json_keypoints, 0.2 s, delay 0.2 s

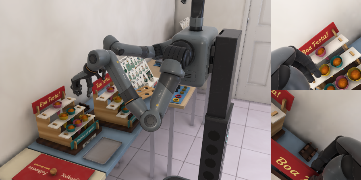R 565 69 248, -22 2 -97, 97 7 -22, 1, tips 17 37 123, 24 55 125, 6 54 124, -14 42 57. L 473 367 295, 0 1 -100, -100 -4 0, 34, tips 17 -21 124, 26 -71 125, 6 -72 124, -13 -40 66. Base. Camera -256 1287 837, 40 -81 -42, -90 -44 -1
{"right": {"points": [591.4, 67.0, 365.5, 554.8, 68.6, 250.7, 574.7, 70.0, 246.2], "thumb": [16.7, 37.5, 122.8], "index": [24.1, 54.5, 125.2], "middle": [5.6, 54.4, 124.1], "ring": [-13.5, 42.4, 56.9]}, "left": {"points": [472.9, 366.5, 415.2, 446.1, 366.3, 295.1, 500.3, 368.4, 295.3], "thumb": [16.6, -21.1, 123.9], "index": [25.7, -71.4, 124.9], "middle": [5.6, -72.2, 124.3], "ring": [-13.1, -40.1, 66.4]}, "base": [0.0, 0.0, 0.000]}

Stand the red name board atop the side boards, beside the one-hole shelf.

{"right": {"points": [563.5, 64.7, 366.9, 548.5, 67.7, 247.5, 568.4, 69.1, 246.7], "thumb": [19.7, 57.1, 115.0], "index": [23.1, 42.1, 120.2], "middle": [5.6, 47.3, 120.8], "ring": [-13.5, 43.1, 56.1]}, "left": {"points": [472.6, 366.1, 415.5, 445.7, 365.9, 295.4, 500.1, 368.0, 295.6], "thumb": [16.5, -20.8, 123.9], "index": [25.8, -71.2, 124.9], "middle": [5.6, -72.4, 124.8], "ring": [-13.2, -40.1, 66.2]}}
